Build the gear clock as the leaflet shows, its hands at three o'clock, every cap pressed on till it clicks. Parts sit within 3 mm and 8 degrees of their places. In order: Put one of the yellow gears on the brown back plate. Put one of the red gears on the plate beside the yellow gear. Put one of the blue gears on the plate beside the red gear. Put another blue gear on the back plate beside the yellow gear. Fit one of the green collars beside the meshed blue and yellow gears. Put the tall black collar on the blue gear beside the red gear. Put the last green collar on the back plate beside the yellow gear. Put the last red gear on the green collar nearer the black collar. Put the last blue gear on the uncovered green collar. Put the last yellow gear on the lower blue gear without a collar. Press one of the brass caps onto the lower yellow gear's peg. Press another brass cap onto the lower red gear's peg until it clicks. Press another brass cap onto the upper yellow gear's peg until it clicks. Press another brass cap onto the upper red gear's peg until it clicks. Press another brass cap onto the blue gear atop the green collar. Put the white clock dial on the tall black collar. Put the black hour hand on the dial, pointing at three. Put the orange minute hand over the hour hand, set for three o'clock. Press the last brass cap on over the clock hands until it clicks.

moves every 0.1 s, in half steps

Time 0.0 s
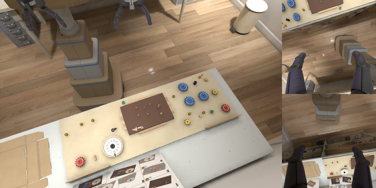C564 R394621396500600500599500512126t500426646i500574647e341540396 L489618395500600500401500488126t500575646i500426647e503531446

R497498503 L497496503
B502502501
B506506503
B512512506
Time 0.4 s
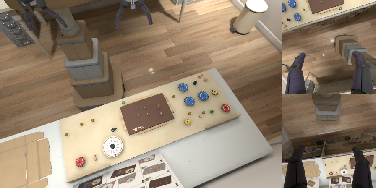C564 R396621395500600500599500512126t500426646i500574647e343540395 L491618394500600500401500488126t500575646i500426647e505531445

L502500499 B519518510
B525524513
B530529515
B535535518
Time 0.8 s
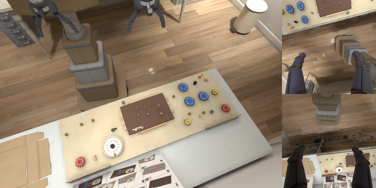C564 R411621386500600500599500516126t500426646i500574647e356540385 L506618389500600500401500484126t500575646i500426647e516531441

B538538520
B540541521
B543544522
B544544522
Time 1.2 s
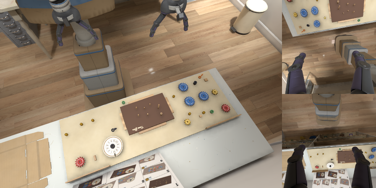C564 R436621374500600500597500522126t500426646i500574647e380540370 L530618382500600500403500478126t500575646i500426647e536531435

B544543522
B542542522
B540540521
B538538519
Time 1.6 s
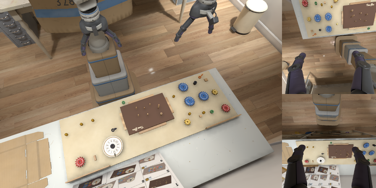C564 R461621362500600500596500528126t500426646i500574647e406540354 L555618377500600500404500472126t500575646i500426647e558531430

B534534517
B530530515
B524523512
B518517509
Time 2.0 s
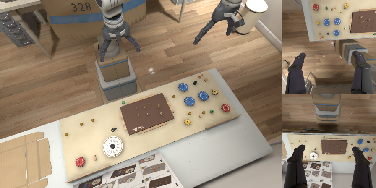C564 R478621355500600500595500532126t500426646i500574647e425540345 L572619374499600500405499468126t500575646i500426647e573531427

B512511506
B505505503
hold
hold
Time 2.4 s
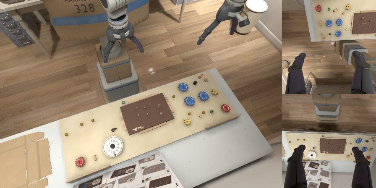C564 R481621355500600500594500533126t500426646i500574647e429540342 L574618374500600500406500467126t500575646i500426647e577531426

hold
hold
hold
hold
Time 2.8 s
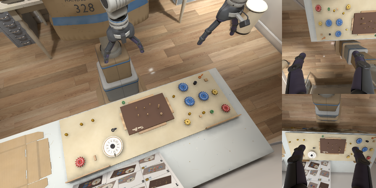C564 R481621354500600500594500533126t500426646i500574647e430540343 L574619373500600500406500467126t500575646i500426647e577531426

hold
hold
R496504501e506514498 L496504501e495500495
R496516501e507534494 L498516501e488504495
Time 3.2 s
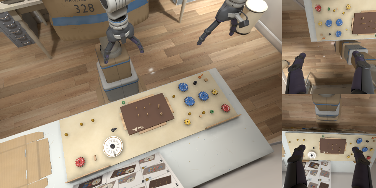C564 R481622354500600500594500533126t500426646i500574647e430541342 L574620373500600500406500467126t500575646i500426647e576531426

R496532501e507552494 L498530501e486516495
R497544503e509562494 L497542503e486528495
R497552503e509564494 L497550503e490534492
R497548503e506554498 L497546503e492534492
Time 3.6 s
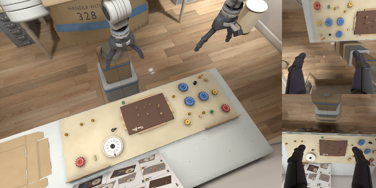C564 R481632354500600500594500533126t500426646i500574647e431553340 L574629373500600500406500467126t500575646i500426647e574536425

R496544501e504546501 L496544501e494536493
R496542501e502544501 L496540501e494536493
R497540503e502542501 L497538503e495536495
R497538503e502542501 L497536503e495536495
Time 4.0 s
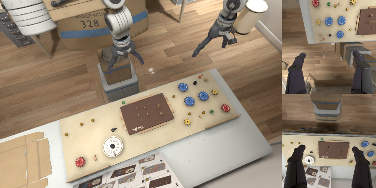C564 R481641354500600500594500533126t500426646i500574647e431562340 L574639373500600500406500467126t500575646i500426647e572543425

R496536501e502542501 L496536501e495538495
R496540501e502544499 L498538501e494538493
R496540501e502544499 L498540501e494536493
R497542503e504544501 L497540503e492536494
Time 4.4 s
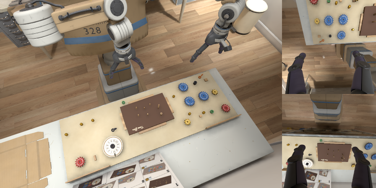C564 R481650354500600500594500533126t500426646i500574647e431572340 L574648373500600500406500467126t500575646i500426647e571551424

R499532502e503538503 L497532503e491532496
R497522503e501530504 L497520503e489526499
Le491512496
R496498501
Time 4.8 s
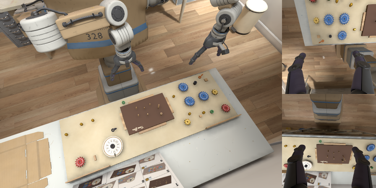C564 R481654355500600500594500533126t500426646i500574647e431577340 L574651373500600500406500467126t500575646i500426647e569555425

L496498501
hold
hold
hold
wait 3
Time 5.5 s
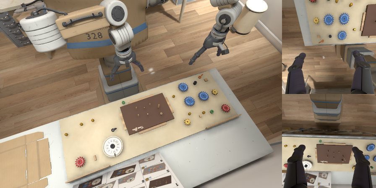C564 R481654354500600500594500533126t500426646i500574647e431577340 L574652373500600500406500467126t500575646i500426647e569555425

hold
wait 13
R496498501500454500500t500506500i500493500e498486509
R496498501500408500500t500512500i500488500
R496498501500388500500i500489500e499492504
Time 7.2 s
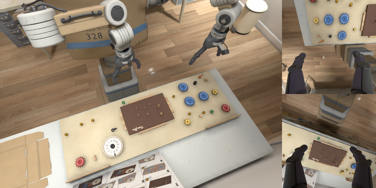C564 R481654354500600500572500569114t500434646i500565647e430575341 L574652373500600500406500467126t500575646i500426647e569555425

R496496501500390500500t500510499i500490499e502502499
R498498501500388500500t500507500i500489500
R498498501499386498500t500506500i500489500e501498502
R497498503499390498500t500505500i500488500e502502499
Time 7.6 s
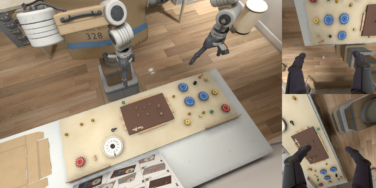C564 R481654354500600500499500600092t500443646i500552647e430574341 L574652373500600500406500467126t500575646i500426647e569555425

R497498503500390500500t500506500i500490500
R496498501500388500500t500507500i500496500e503498503
R496498501500386500500t500508500i500496500e502502501
R497498503500390500500t500503500i500499500
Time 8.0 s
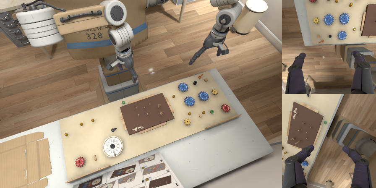C564 R481655354500600500427500568077t500452646i500545647e430574341 L574652373500600500406500467126t500575646i500426647e569555425

R496494499498394499500t500505500i500485498e499496502
R481484484496424501500t500501500i500499500e486480504
R466474466490462503500t500503500e471456508
R449472448486478504500t500506500i500493500e456442512
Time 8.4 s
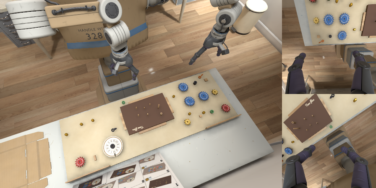C564 R477651349499600495404500527071t500454646i500542647e426569342 L574652373500600500406500467126t500575646i500426647e569555425

R437476436485480504500t500518498i500475495e449454501
R433480429485480504500t500501500i500503500e445470490
R433484427484480502500t500495500e444478486
R433488427482478503500
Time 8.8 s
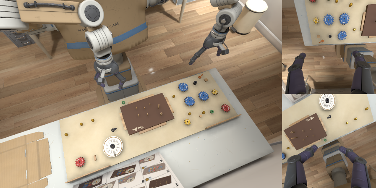C564 R463648333499599484401501512064t500458646i500539647e414561340 L574652373500600500406500467126t500575646i500426647e569555425

R431488429482478503500
R431488429482478501500
R431488428482478501500
R428490426482478501500
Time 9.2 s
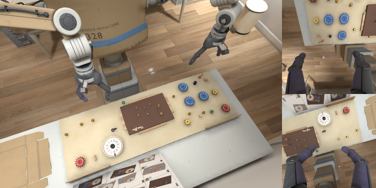C564 R449646318502596471400500495071t500456646i500544647e399559337 L574652373500600500406500467126t500575646i500426647e569555425

R431492428483480498500
R431492428481478499500
R431492428481478499500
R431492428482478496500
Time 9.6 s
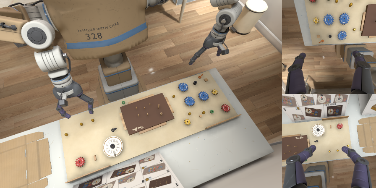C564 R435644301509591460402500479071t500456646i500544647e381561334 L574652373500600500406500467126t500575646i500426647e569555425

R432492431484480496500
R438494440484482496500
R449496449487484497500
R471496470491492498500
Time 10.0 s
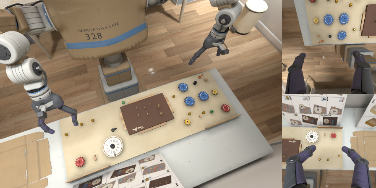C564 R424644289517587454406500467071t500456646i500544647e363567334 L574652373500600500406500467126t500575646i500426647e569555425

R489496490
R499498502498500501500 L501498502
hold
hold
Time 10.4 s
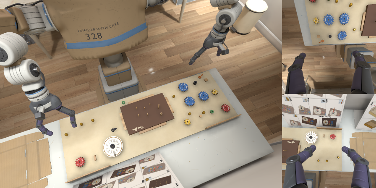C564 R423644288517587453406500466071t500456646i500544647e362568334 L574652373500600500406500467126t500575646i500426647e569555425

L501496504
L506494507498498501500
L513492509496494499500
L520490513494492500500
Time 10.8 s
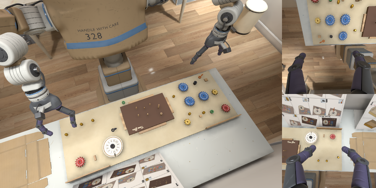C564 R423644288517587453406500467071t500456646i500544647e362568334 L576651374500600498407499465126t500575646i500426647e570556427

L526488520492490500500
L530490525488486501500e510506545
L533492530486484502500
L534494532486484504500
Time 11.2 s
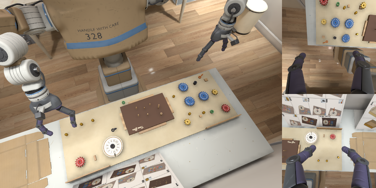C564 R423644288517587453406500467071t500456646i500544647e362568334 L583649379499599489411494456126t500575646i500426647e572557437

L530500533485484506500
L526506534484484509500
L520514534482484509500
L509522527480486512500
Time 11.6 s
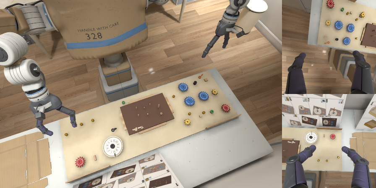C564 R423644289517587453406500467071t500456646i500544647e362568334 L588652385494597476417482447126t500575646i500426647e576565452

L496530518481488515500
L483536505480490520500e525572547
L468538490480492524500e529586538
R498498501 L453536471479492529500e530596521
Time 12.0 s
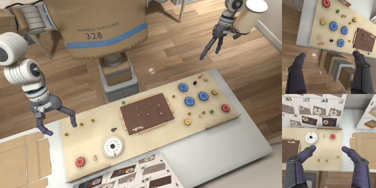C564 R423644289517587453406500467071t500456646i500544647e362568334 L583660384481590461425461446126t500575646i500426647e581580464

L438532455480494534500e532602502
L426524439483500536500e533598483
L414514428485504535500e531592463
L407502424488508532500e529580447
